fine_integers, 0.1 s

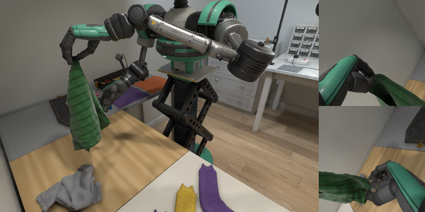R 491 -8 978, 75 59 -30, 48 -80 -36, 28, tips 15 27 124, 21 70 125, 4 70 125, -12 70 122, -28 72 109. L 578 60 1192, 45 -35 -82, -65 51 -57, 0, tips 15 -48 121, 18 -59 125, 4 -57 125, -12 -52 122, -28 -53 109. Base. Camera 772 616 1330, -59 -63 -50, -71 70 -5
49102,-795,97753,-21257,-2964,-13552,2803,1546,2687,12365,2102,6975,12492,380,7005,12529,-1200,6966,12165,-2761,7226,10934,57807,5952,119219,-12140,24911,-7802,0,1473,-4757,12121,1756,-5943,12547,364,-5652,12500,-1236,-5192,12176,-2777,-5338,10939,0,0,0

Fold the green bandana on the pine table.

50219,-90,97518,-21263,-2966,-13545,2920,1523,2485,12432,2103,6900,12552,379,6944,12561,-1203,6943,12168,-2753,7202,10933,57829,5956,119283,-12132,24909,-7812,4,2058,-7645,10309,1995,-3571,11499,511,-4539,11946,-1237,-5185,12177,-2767,-5334,10940,4,-12,-1
